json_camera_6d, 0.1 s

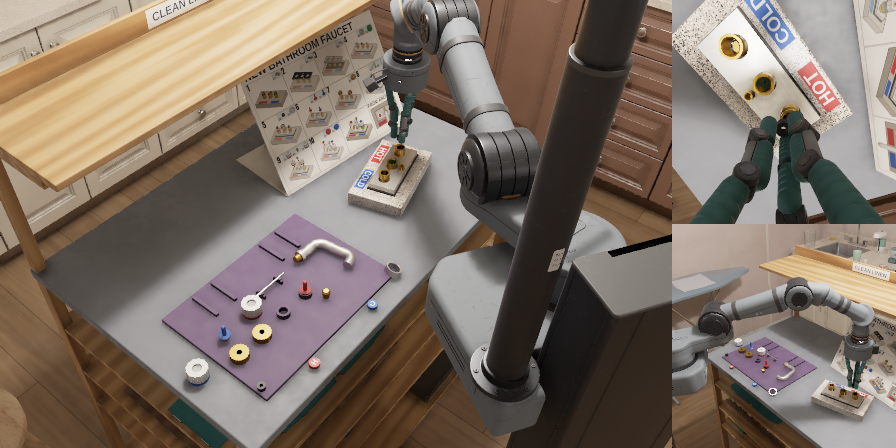R 148 -208 1588, -1 73 69, -95 -23 23, 14. Base. Camera 1072, 0 -72 -70
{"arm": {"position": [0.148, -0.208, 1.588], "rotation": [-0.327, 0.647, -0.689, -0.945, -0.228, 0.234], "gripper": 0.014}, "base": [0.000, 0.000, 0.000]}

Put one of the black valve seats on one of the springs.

{"arm": {"position": [0.151, -0.212, 1.598], "rotation": [-0.326, 0.655, -0.682, -0.945, -0.232, 0.229], "gripper": 0.000}, "base": [0.000, 0.000, 0.000]}
